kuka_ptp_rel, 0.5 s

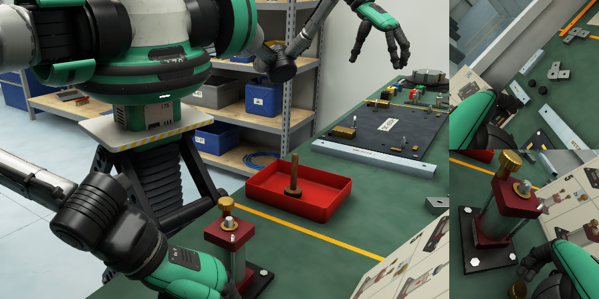R joints 95 66 -115 100 112 -36 -41, 476 -234 31, 0 0 -100, 52 86 0, 31, tips 15 24 125, 23 70 125, 6 70 125, -10 41 66, -21 39 59. L joints -14 52 60 130 74 -103 6, 316 447 258, 1 0 -100, -100 0 -1, 96, tips 15 12 123, 21 -106 124, 4 -106 125, -12 -107 122, -28 -104 102. Torso joints 319. Base. Camera 777 -443 435, -69 60 -40, 66 75 -2

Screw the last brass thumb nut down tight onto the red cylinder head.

R: PTP_REL {A1 -0.31, A2 -0.22, A3 0.05, A4 -0.28, A5 0.10, A6 0.19, A7 -0.19}
R: GRIP(21.8)
R: SET_thumb({thumb_x -0.1, thumb_y 5.2, thumb_z 0.0})
R: SET_index({index_x 0.0, index_y -5.1, index_z 0.0})
R: SET_middle({middle_x 0.0, middle_y -3.9, middle_z 0.0})
L: PTP_REL {A1 0.00, A2 0.04, A3 -0.06, A4 -0.03, A5 -0.01, A6 0.03, A7 0.02}
